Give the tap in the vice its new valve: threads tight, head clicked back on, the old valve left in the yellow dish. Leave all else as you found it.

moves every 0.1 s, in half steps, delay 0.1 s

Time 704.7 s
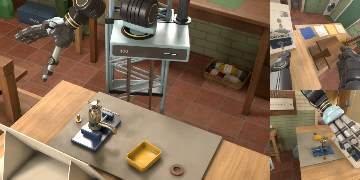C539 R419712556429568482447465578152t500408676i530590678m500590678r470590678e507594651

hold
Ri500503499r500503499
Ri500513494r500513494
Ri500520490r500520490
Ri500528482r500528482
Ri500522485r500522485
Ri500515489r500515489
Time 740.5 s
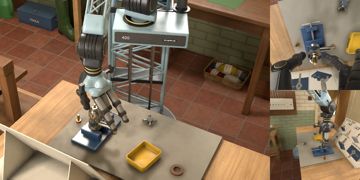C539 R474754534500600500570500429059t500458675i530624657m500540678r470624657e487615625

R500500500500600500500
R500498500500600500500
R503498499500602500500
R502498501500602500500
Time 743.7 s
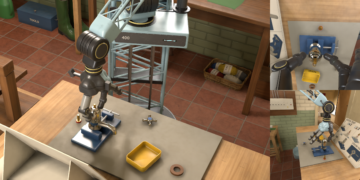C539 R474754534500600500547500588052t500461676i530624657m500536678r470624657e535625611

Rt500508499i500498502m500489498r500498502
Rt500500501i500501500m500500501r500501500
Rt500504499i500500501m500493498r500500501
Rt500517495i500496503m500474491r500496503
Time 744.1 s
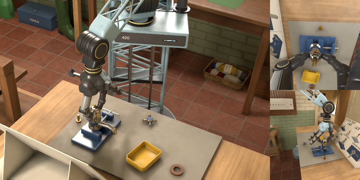C539 R474754534500600500547500588043t500466676i530625657m500532678r470625657e535625611

R500500500500496500500t500530489i500493506m500456481r500493506
R500500500500474500500t500531488i500492506m500454478r500492506
R500500500500448500500i500492506m500456479r500492506
R500500500500424500500t500528490i500492506m500459482r500492506
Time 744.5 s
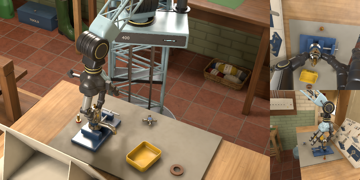C539 R474754534500600500531500595038t500469675i530616664m500530677r470616664e533624612

R500500500500408500500t500525491i500492505m500462485r500492505
R500500500500400500500t500524492i500492505m500464486r500492505
R500500500500398500500t500523493i500492505m500466487r500492505
R500500500500398500500t500522493i500492505r500492505
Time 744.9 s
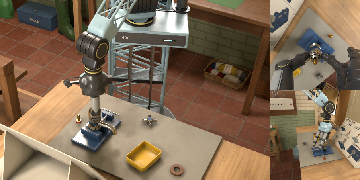C539 R474754534500600500474500597038t500469675i530607670m500530677r470607670e527621614

R500500500500398500500t500521493i500492505m500467488r500492505
R500500500500400500500i500493504m500468488r500493504
R500500500500400500500t500520493
R500500500498400499500t500520494m500469489
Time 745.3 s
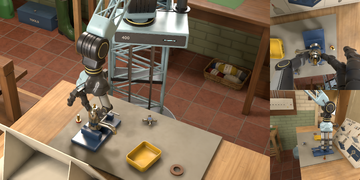C539 R474754534500600501417499556038t500469675i530599675m500530677r470599675e519618616

R500500500498398499500
R500500500500398500500i500499500r500499500
R500502500500398500500
R500502500500400500500
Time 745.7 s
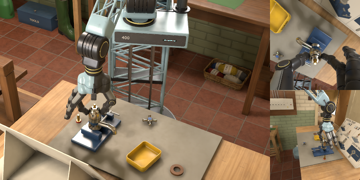C539 R474754534500600500401500488038t500469675i530597676m500530677r470597676e511616619

R500500500500400500500t500519494i500498501m500470489r500498501
R501502498500398500500
R501502498500398500500
R500500500500400500500
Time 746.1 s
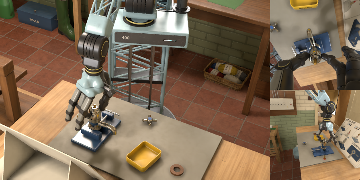C539 R474754534500600500433500426038t500469675i530595676m500530677r470595676e504615621

R501500498500400500500
R501502498500398500500
R501502498500398500500
R501502498501398498500
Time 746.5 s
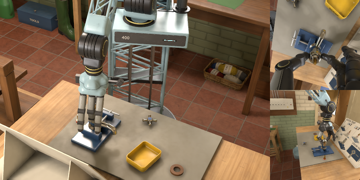C539 R474754534499600500497500400038t500469675i530595677m500530677r470595677e497615623

R501502498501400498500
R501502498500400500500
R501502498500398500500
R501502498500398500500
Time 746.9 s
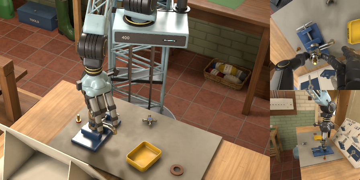C539 R474754534499600500563500422038t500468675i530595677m500530677r470595677e490615625

R501502498501398498500
R502502501500400500500
R503502499500400500500
R502502501500398500500
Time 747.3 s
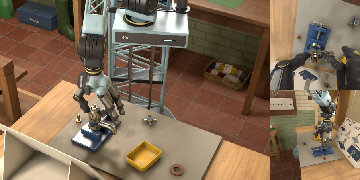C539 R474754534499600500598501482038t500468675i530595677m500530677r470595677e483616626

R500502500501398498500
R502502501501398498500
R502502501500400500500m500471490
R502502501500400500500
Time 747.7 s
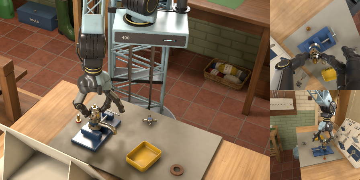C539 R474754534500600500586500551038t500468675i530595677m500530677r470595677e475617628

R502502501500398500500
R502502501500406500500
R502500501500420500500
R500498500500446500500t500519494m500472490
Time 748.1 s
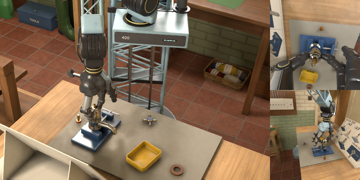C539 R474754534500600500535500594038t500468675i530595677m500530677r470595677e467620630

R500496500501474498500
R502494501
hold
R500498500
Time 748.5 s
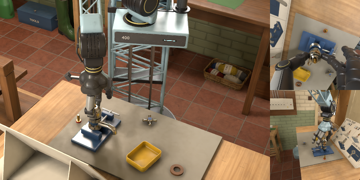C539 R474753534500600500518500598038t500468675i530595677m500530677r470595677e464621631

hold
hold
R500486500500510500500
R500470500500522500500
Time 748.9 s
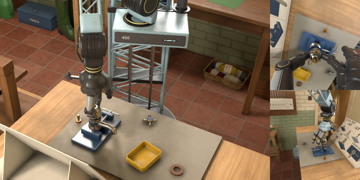C539 R474753534500600500519500598038t500468675i530595677m500530677r470595677e464621631

R500446500500542500500
R502430501500558500500
R503420503500570500500
R507422508500572500500
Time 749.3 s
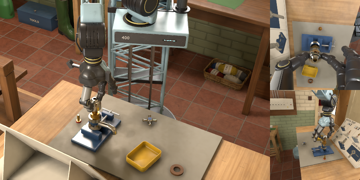C539 R474742534500600500549500587038t500468675i530595677m500530677r470595677e469616634

R519448517500568500500
R531480527502562501500
R544512540502570501500
R550530545500580500500
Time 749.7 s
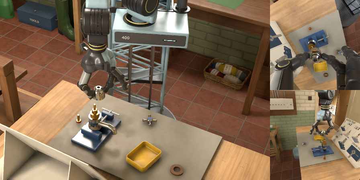C539 R479733538500600500583500556038t500468675i530595677m500530677r470595677e478610640

R555538549500586500500
R553540548501586498500
R551540547501586498500
R549540546501584498500
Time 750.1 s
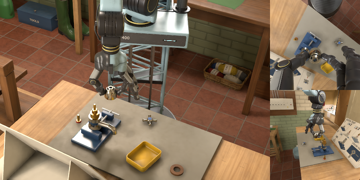C539 R489741548500600500600500499038t500468675i530595677m500530677r470595677e488606643

R548542544502584501500
R545548540500584500500
R543554537500582500500
R536562536501582498500
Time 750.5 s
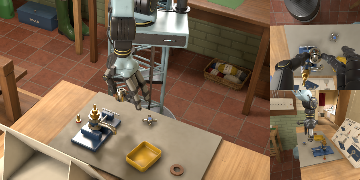C539 R498750556500600500582500443038t500468675i530595677m500530677r470595677e496604643

R534570531501584498500
R526580525500584500500
R520586518500582500500
R512578512500566500500
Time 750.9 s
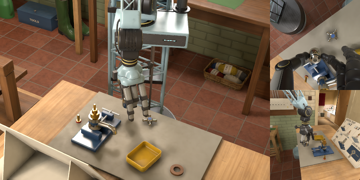C539 R504765562500600500538500407038t500468675i530595677m500530677r470595677e501606637

R505562504500546500500
R502540501500522500500
R500526500500508500500
R500514500
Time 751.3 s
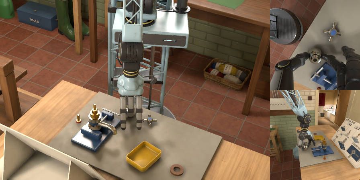C539 R506777563500600501510501401038t500468675i530595677m500530677r470595677e504611627

hold
hold
R499502502500498500500t500516495m500475492
Rt500507498m500489497
R500504500500498500500t500499500m500500501
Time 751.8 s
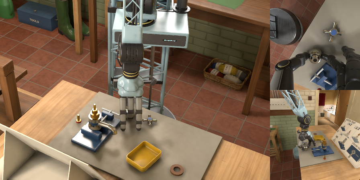C539 R506778563500600500510500400038t500468675i530595677m500530677r470595677e504612626

Rm500501500
Rt500499500
R500498500m500500499
R500480500t500498500m500501500
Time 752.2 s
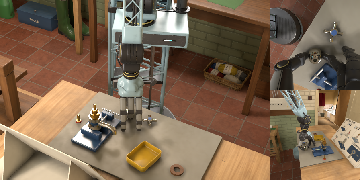C539 R506778563500600500511500401043t500466675i530595677m500532678r470595677e504612626

R500458500498504499500t500494500i500507496m500505500r500507496
R499430502498520499500t500493500i500517491m500506500r500517491
R499412502500540500500t500495500i500519489m500504500r500519489
R500408500502564501500i500518488r500518488
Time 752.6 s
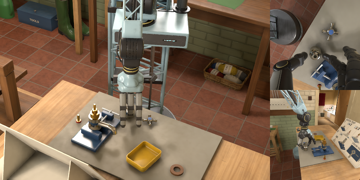C539 R506771563500600499505499400050t500462675i530601673m500536678r470601673e505608632

R503414499502586501500i500513491r500512491
R501420498501596498500i500511491r500510492
R498426499501596498500r500507494
R492430494501596498500
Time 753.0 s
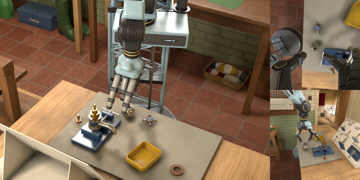C539 R506751563500600499446500416054t500460675i530622659m500538678r470621660e512601648

R490434489502596501500
R483440484502594501500i500501499
R477444479502594501500
R467452472500596500500
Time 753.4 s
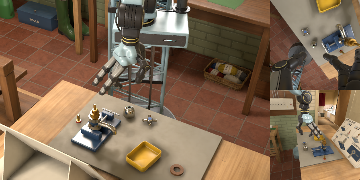C539 R504739561500600500408500460054t500460675i530624657m500538678r470624657e514599652

R461460465500598500500
R458470461500598500500
R454480457501598498500
R450488455500598500500
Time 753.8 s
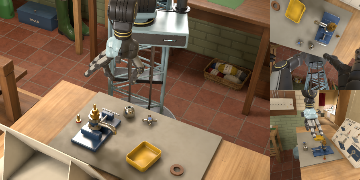C539 R497731555500600500404500527054t500460675i530624657m500538678r470624657e515600651

R448492455500600500500e497516457
R451496454500600500500
R447500452500600500500
R447510452500598500500
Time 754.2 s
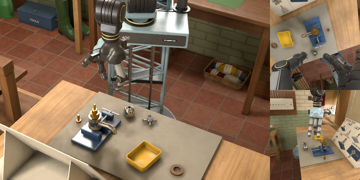C539 R485729544501600500451500587054t500460675i530624657m500538678r470624657e515604639

R449522453500598500500
R458528466499580502500
R476528480499556502500
R491524491499538502500
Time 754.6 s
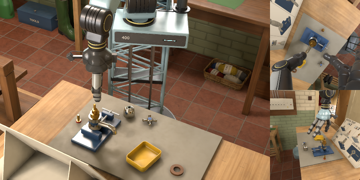C539 R477732536501600501506499600054t500460675i530624657m500538678r470624657e516609630

R494524495500532500500
R492526494500530500500
R490528493500532500500e528520471
R494542495497530501500e549530461
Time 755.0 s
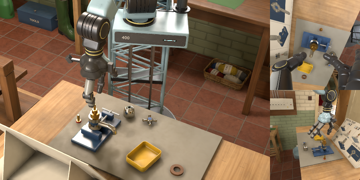C539 R475738535500600501530499595054t500460675i530624657m500538678r470624657e518612625

R499566497499524502500e554540450
R500572500500516500500e542540451
R498556499500508500500e533534460
R498536499e528524473
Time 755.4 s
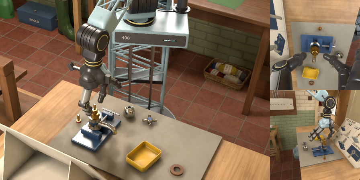C539 R474749534500600500547499588054t500460675i530624657m500538678r470624657e527619616

R500520500e523516484
R500512500e518512489
R499506502e517510492
R502504501e513508495
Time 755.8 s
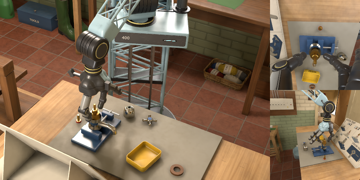C539 R474754534500600500548500588054t500460675i530624657m500538678r470624657e532623612

R500502500
hold
hold
hold
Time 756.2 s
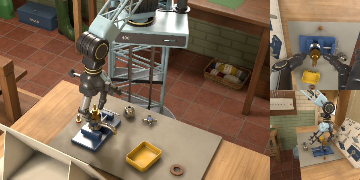C539 R474755534500600500548500588054t500460675i530624657m500538678r470624657e533624611

R500500500500498500500t500501500m500499500e508502497
Rt500505500m500495500e512506497
Rt500508500m500492500
Rt500511500m500489500
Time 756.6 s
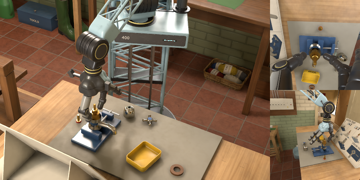C539 R474755534500600500547500588052t500461675i530624657m500536678r470624657e534624611

Rt500511500m500489500
Rt500502500m500496499
Rt500512497i500495504m500481494r500496504
Rt500523491i500493506m500464483r500493506
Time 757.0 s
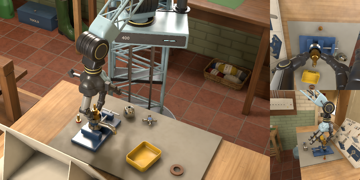C539 R474755534500600500547500588032t500471676i530624657m500526678r470624657e535625611

Rt500532486i500492506m500454475r500493506
R501500498500496500500t500530486i500492506r500492506
R501500498500474500500t500531486i500492506m500454475r500492506e503500499
R500500500500448500500i500492505r500492506
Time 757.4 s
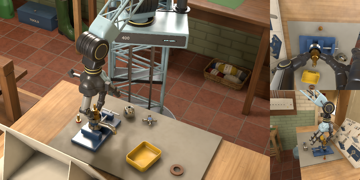C539 R474755534500600500546500589027t500474675i530616663m500524677r470617663e535625611

R502500501500424500500i500492505m500453475r500492505
R503500499500408500500i500492505m500454475r500492505
R500502500500398500500i500492505r500493504
R500500500500396500500i500492504r500492504
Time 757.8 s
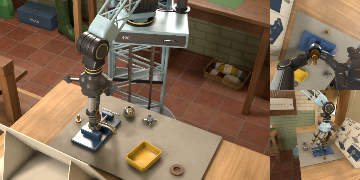C539 R474755534500600500501500600026t500474674i530607670m500524677r470607670e531622612

R500500500500396500500i500491504
R500502500500398500500i500493504r500494503
R500502500500398500500r500494502
R500502500500398500500
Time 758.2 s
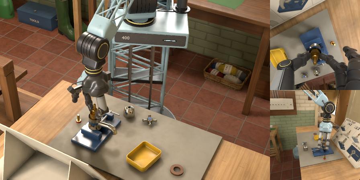C539 R474755534500600500435500576026t500475674i530597675m500524677r470599674e522619615

R500500500500398500500
R500502500500400500500
R501502498500400500500
R501500498500398500500
